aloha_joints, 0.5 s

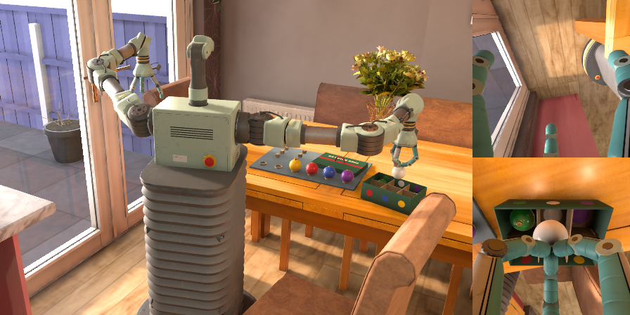R joints 88 102 -75 75 -139 129 -102, 225 -731 915, 0 1 -100, -88 -47 0, 5, tips 0 -10 132, 10 5 132, -9 5 132. L joints 119 51 -101 76 -124 133 -113, 520 391 1043, 0 0 -100, 0 -100 0, 142, tips 0 82 147, 71 -41 147, -71 -41 147. Torso joints 258. Base. Camera -1516 -424 1619, 91 17 -38, 19 -98 1
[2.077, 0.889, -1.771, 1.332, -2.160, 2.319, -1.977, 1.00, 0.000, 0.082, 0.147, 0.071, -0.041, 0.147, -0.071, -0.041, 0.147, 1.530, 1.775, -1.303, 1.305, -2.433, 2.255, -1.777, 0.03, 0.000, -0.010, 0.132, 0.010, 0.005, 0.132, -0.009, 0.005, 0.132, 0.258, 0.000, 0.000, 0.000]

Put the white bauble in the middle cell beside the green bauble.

[2.076, 0.889, -1.771, 1.332, -2.161, 2.319, -1.977, 1.00, 0.000, 0.082, 0.147, 0.071, -0.041, 0.147, -0.071, -0.041, 0.147, 1.528, 1.773, -1.306, 1.289, -2.430, 2.240, -1.784, 0.00, 0.000, -0.008, 0.131, 0.008, 0.003, 0.130, -0.006, 0.004, 0.130, 0.258, 0.000, 0.000, 0.000]
